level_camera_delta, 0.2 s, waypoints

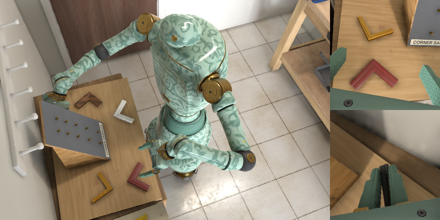R -526 1434 763, -30 67 -68, -91 0 40, 13. L -70 1288 503, -75 67 -5, -7 0 100, 110. Base. Camera 1502, 2 86 50, 100 -2 0

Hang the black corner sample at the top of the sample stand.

R511453517500500500487 L501500500499499501500 B500500500
